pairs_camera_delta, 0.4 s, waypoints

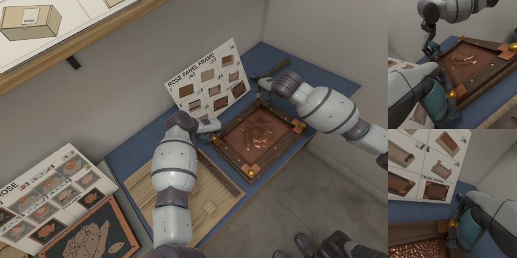R 352 -156 933, 15 48 86, -8 -86 50, 9, tips 24 37 133, 27 78 135, 9 55 79. L 96 41 862, 21 49 85, -83 55 -11, 9, tips 24 -37 133, 26 -79 135, 9 -55 79. Base. Camera 1607, -16 -52 -84

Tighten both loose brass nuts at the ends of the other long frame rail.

R: position x=+0 y=+3 z=-1 rotation rx=+7.7 ry=+25.7 rz=+39.4 grip=-9 thumb thumb_x=+1 thumb_y=+6 thumb_z=-2 index index_x=+1 index_y=-5 index_z=-2 middle middle_x=+0 middle_y=+0 middle_z=+0 | L: position x=+3 y=+1 z=-1 rotation rx=+7.5 ry=+24.2 rz=+39.8 grip=-9 thumb thumb_x=+1 thumb_y=-5 thumb_z=-2 index index_x=+1 index_y=+5 index_z=-2 middle middle_x=+0 middle_y=+0 middle_z=+0 | base forward=+0 left=+0 turn_left=+0.0
